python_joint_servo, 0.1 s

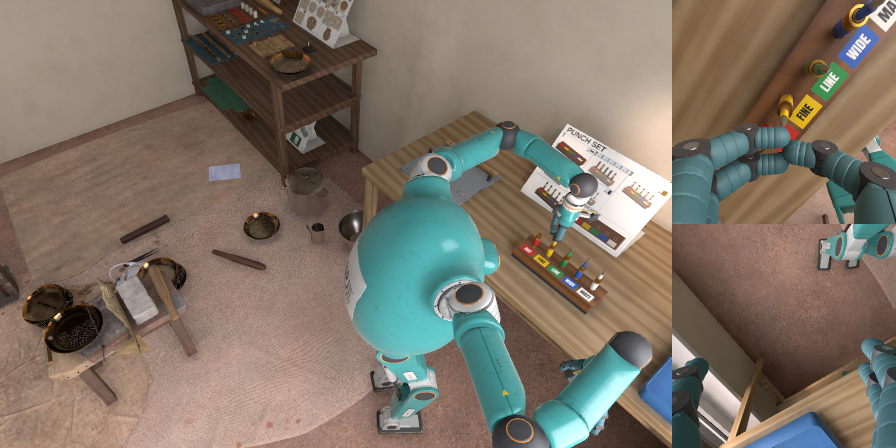R joints 121 120 -97 131 -71 93 125, 277 -403 239, 0 0 -100, 0 100 0, 126, tips 0 -75 146, 12 74 147, -12 74 147. L joints 90 54 -65 104 -90 96 -46, 460 139 159, 3 5 -100, -42 -91 -5, 0, tips 0 8 129, 12 -4 129, -12 -3 130. Torso joints 471. Base. Camera -325 -768 1306, 5 66 -75, 100 -8 0
right.servo_j([2.108, 2.099, -1.695, 2.294, -1.234, 1.620, 2.173])
right.gripper.move(0.126)
right.move_thumb(0.000, -0.075, 0.146)
right.move_index(0.012, 0.074, 0.147)
right.move_middle(-0.012, 0.074, 0.147)
left.servo_j([1.570, 0.936, -1.132, 1.812, -1.579, 1.679, -0.797])
left.gripper.move(0.000)
left.move_thumb(0.000, 0.008, 0.129)
left.move_index(0.012, -0.004, 0.129)
left.move_middle(-0.012, -0.003, 0.130)
torso.move(0.471)
base.move(0.000, 0.000, 0.000)

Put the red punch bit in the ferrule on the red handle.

right.servo_j([2.106, 2.098, -1.696, 2.294, -1.235, 1.619, 2.173])
left.servo_j([1.571, 0.934, -1.134, 1.811, -1.579, 1.680, -0.796])
left.move_thumb(0.000, 0.002, 0.125)
left.move_index(0.012, 0.000, 0.127)
left.move_middle(-0.012, 0.002, 0.127)
